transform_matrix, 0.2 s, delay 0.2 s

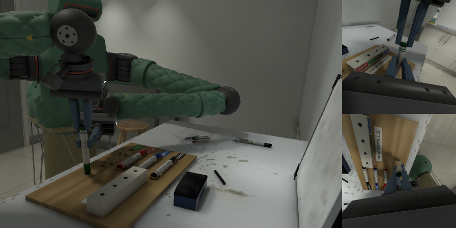R 740 -73 155, -22 10 -97, -47 -88 1, 14. L 723 -65 103, 87 -43 -24, -44 -90 0, 15. Base. Camera 1359 -172 320, -86 46 -22, 46 89 5
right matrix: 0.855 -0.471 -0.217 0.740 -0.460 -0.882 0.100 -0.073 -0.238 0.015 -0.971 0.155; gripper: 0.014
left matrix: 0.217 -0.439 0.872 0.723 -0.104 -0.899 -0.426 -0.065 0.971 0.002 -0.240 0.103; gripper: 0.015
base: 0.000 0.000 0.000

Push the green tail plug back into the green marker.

right matrix: 0.855 -0.469 -0.221 0.741 -0.460 -0.883 0.097 -0.073 -0.241 0.019 -0.970 0.157; gripper: 0.005
left matrix: 0.213 -0.438 0.873 0.724 -0.100 -0.899 -0.427 -0.065 0.972 0.004 -0.235 0.102; gripper: 0.000
